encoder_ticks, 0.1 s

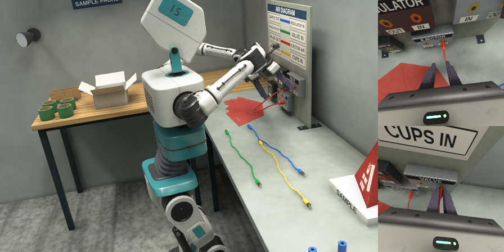R joints 115 -7 -110 64 -97 75 -98, 631 47 210, 63 -12 -77, -17 -99 1, 13. L joints 114 46 -115 101 86 -62 -133, 577 216 126, 44 -7 -89, -16 -99 0, 32. Torso joints 367. Base. Camera -301 -1452 795, 24 89 -39, 94 -31 -12
3360,1969,801,2776,948,2896,932,13,3351,2569,745,3196,3030,1348,537,32,367,0,0,2048

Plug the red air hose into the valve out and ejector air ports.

3346,1968,785,2748,914,2860,924,0,3345,2564,744,3184,3034,1350,529,32,367,0,0,2048
